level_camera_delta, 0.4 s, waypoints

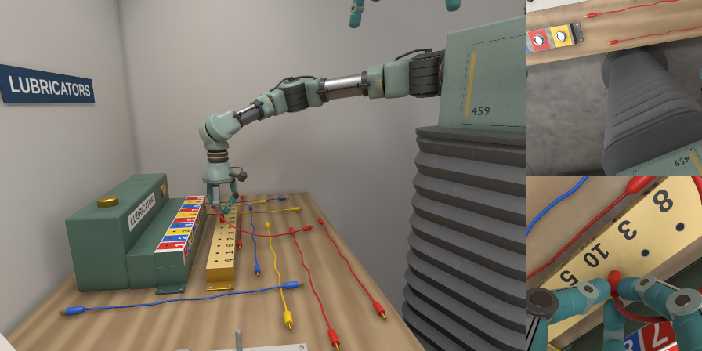R -133 306 848, 0 100 0, -92 0 -40, 8, tips 0 -12 146, 11 6 146, -10 5 146. L 195 -134 489, 0 100 0, -41 0 91, 142, tips 0 82 147, 71 -41 147, -71 -41 147. Base. Camera 384, -1 23 97, 100 3 0

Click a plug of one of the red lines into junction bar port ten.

R500500500500500500523t500491500i511508500m491506501 L499501501500500500500 B500500500
